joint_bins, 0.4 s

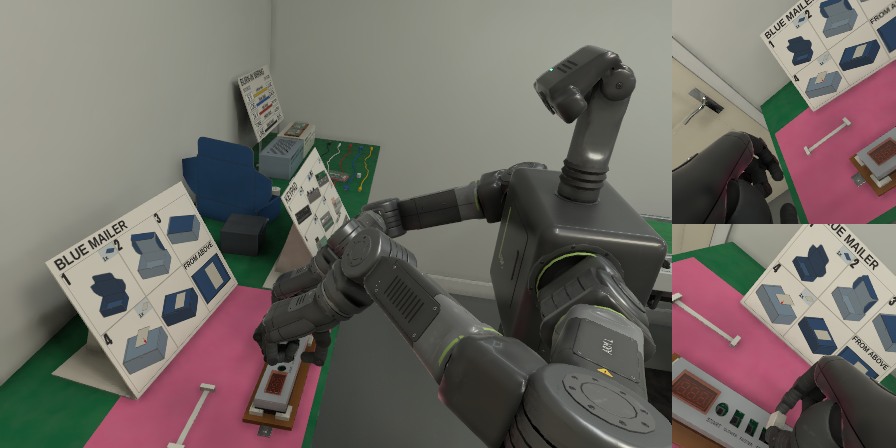R joints 64 15 -72 107 29 -100 76, 459 17 112, 0 0 -100, 100 -1 0, 5, tips 16 32 124, 16 59 126, 6 45 63, -10 43 56, -22 42 51. L joints 128 68 -119 134 -112 69 -110, 403 251 231, 1 0 -100, -100 0 -1, 14, tips 17 -27 107, 17 -67 108, 6 -43 74, -10 -40 66, -21 -39 60. Torso joints 313. Base. Camera 291 784 726, 11 -89 -44, -98 -16 8

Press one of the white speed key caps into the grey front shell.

120 116 119 111 116 137 133 1 127 128 129 128 128 128 128 128 128 128 128 128 128 128 128 128 128 128 128 128 128 128 38 128 128 128 128 128 128 128 128 128 128 128 128 128 128 128 128 128 128 128
